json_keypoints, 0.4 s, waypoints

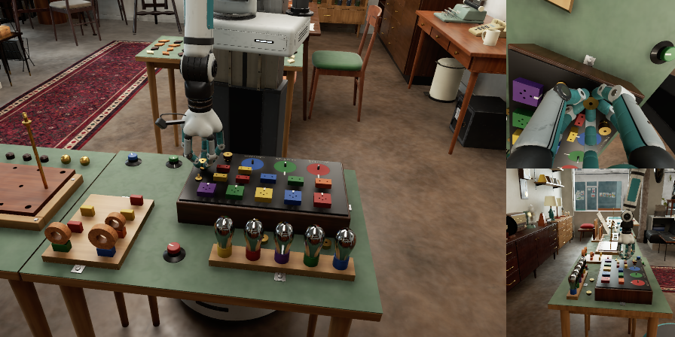R 436 51 97, 0 0 -100, -93 37 0, 19, tips 0 -17 146, 17 -6 147, 11 14 146, -10 14 146, -16 -5 146. Base. Camera 1265 424 633, -82 -23 -53, -29 96 3
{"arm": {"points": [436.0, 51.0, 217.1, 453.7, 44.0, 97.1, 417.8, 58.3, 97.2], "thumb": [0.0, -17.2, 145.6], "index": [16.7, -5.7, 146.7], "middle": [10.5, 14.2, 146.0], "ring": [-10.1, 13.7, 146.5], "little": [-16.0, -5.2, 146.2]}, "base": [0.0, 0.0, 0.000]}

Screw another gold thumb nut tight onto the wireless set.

{"arm": {"points": [434.8, 51.4, 214.3, 446.6, 46.8, 94.4, 424.7, 56.0, 94.2], "thumb": [0.0, -1.8, 136.6], "index": [-7.3, 3.9, 130.7], "middle": [-2.8, -5.6, 131.1], "ring": [4.3, -6.0, 130.7], "little": [6.8, 1.8, 131.4]}}
